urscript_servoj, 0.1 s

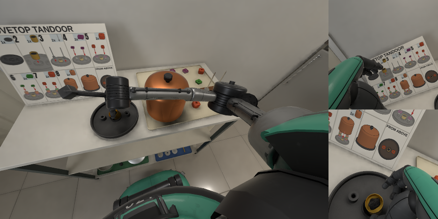R joints 68 25 -74 119 27 -91 94, 456 57 71, 3 28 -96, 99 -12 0, 35, tips 15 12 124, 15 82 126, 6 43 74, -10 41 65, -22 39 59. L joints 105 104 -52 139 96 -65 45, 396 271 365, 34 -25 -91, -94 0 -35, 96, tips 15 12 123, 21 -106 124, 4 -106 125, -13 -107 122, -28 -104 102. Torso joints 206. Base. Camera 147 -28 443, 53 -24 -82, -34 -94 6
servoj([1.1856, 0.4306, -1.2839, 2.0757, 0.4733, -1.5872, 1.6348]) # right
rq_move(161) # right
set_thumb([0.015, 0.012, 0.124]) # right
set_index([0.015, 0.082, 0.126]) # right
set_middle([0.006, 0.043, 0.074]) # right
set_ring([-0.010, 0.041, 0.065]) # right
set_little([-0.022, 0.039, 0.059]) # right
servoj([1.8274, 1.8117, -0.9026, 2.4213, 1.6815, -1.1367, 0.7836]) # left
rq_move(0) # left
set_thumb([0.015, 0.012, 0.123]) # left
set_index([0.021, -0.106, 0.124]) # left
set_middle([0.004, -0.106, 0.125]) # left
set_ring([-0.013, -0.107, 0.122]) # left
set_little([-0.028, -0.104, 0.102]) # left
set_torso([0.206])
set_base([0.000, 0.000, 0.0000])

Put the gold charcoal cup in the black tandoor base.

servoj([1.1937, 0.4155, -1.2923, 2.0662, 0.4705, -1.6058, 1.6305]) # right
set_thumb([0.015, 0.012, 0.125]) # right
set_index([0.015, 0.082, 0.125]) # right
set_ring([-0.010, 0.040, 0.066]) # right
set_little([-0.021, 0.039, 0.059]) # right
servoj([1.8269, 1.8130, -0.9036, 2.4213, 1.6815, -1.1354, 0.7826]) # left
set_base([0.000, 0.000, -0.0001])
